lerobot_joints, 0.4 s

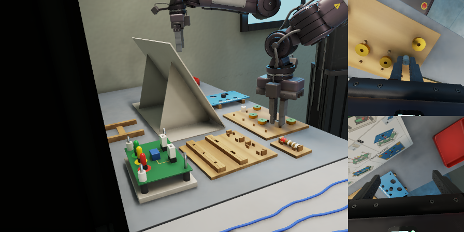R joints 0 -7 -9 106 -22 -108 30, 429 -112 212, 0 0 -100, 0 -100 0, 110. L joints -52 22 -5 113 -17 -57 -97, 140 243 29, 0 0 -100, -75 67 0, 14. Torso joints 930. Base. Camera 334 938 322, 13 -93 -36, -99 -10 -9
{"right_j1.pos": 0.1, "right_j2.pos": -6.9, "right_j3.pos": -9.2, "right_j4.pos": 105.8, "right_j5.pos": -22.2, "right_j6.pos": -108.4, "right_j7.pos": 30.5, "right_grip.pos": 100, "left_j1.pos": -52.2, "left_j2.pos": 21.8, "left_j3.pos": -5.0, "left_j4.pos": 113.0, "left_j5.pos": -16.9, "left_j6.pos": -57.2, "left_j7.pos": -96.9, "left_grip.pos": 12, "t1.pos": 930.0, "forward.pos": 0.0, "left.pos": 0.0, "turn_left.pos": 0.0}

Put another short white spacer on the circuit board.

{"right_j1.pos": 0.2, "right_j2.pos": -6.9, "right_j3.pos": -9.2, "right_j4.pos": 105.8, "right_j5.pos": -22.2, "right_j6.pos": -108.5, "right_j7.pos": 30.5, "right_grip.pos": 100, "left_j1.pos": -55.9, "left_j2.pos": 21.7, "left_j3.pos": -1.1, "left_j4.pos": 120.7, "left_j5.pos": -22.0, "left_j6.pos": -60.6, "left_j7.pos": -94.8, "left_grip.pos": 0, "t1.pos": 930.0, "forward.pos": 0.0, "left.pos": 0.0, "turn_left.pos": 0.0}
